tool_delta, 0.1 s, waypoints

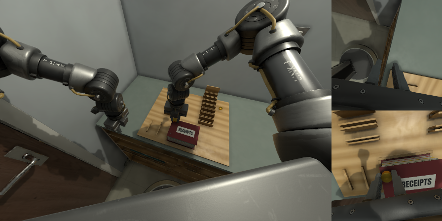R 52 512 348, 1 100 0, 97 -1 -25, 23. L -230 500 289, -13 99 5, 33 0 94, 26. Base. Camera 611, 0 78 63, 100 0 0

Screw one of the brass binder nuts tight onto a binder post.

R501500503500500501477 L500500500500499501500 B500500500
